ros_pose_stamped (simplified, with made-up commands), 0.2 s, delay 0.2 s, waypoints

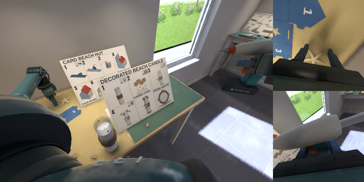R 538 -154 392, 87 24 -43, 26 -97 0, 55. L 285 717 37, -10 2 -100, 23 97 -1, 62. Base. Camera 104 36 566, 65 32 -69, 44 -90 0
right_pose: {position: {x: 0.5384, y: -0.1540, z: 0.3924}, orientation: {x: -0.839, y: -0.112, z: -0.528, w: 0.070}}
right_gripper: {position: 0.0551}
left_pose: {position: {x: 0.2852, y: 0.7167, z: 0.0374}, orientation: {x: -0.117, y: -0.992, z: -0.003, w: 0.049}}
left_gripper: {position: 0.0616}
base: {forward: 0.0000, left: 0.0000, turn_left: 0.000}

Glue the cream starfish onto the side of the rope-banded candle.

right_pose: {position: {x: 0.5384, y: -0.1539, z: 0.3926}, orientation: {x: -0.837, y: -0.111, z: -0.531, w: 0.072}}
right_gripper: {position: 0.0520}
left_pose: {position: {x: 0.3057, y: 0.7067, z: 0.0394}, orientation: {x: -0.347, y: -0.937, z: -0.011, w: 0.045}}
base: {forward: -0.0003, left: 0.0000, turn_left: 0.000}
